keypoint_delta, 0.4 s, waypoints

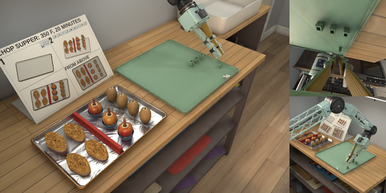R 343 644 1075, 56 63 -54, 66 5 75, 14. Camera 728, -1 65 76, 100 1 0

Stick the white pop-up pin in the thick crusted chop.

R511475446485532525463547536
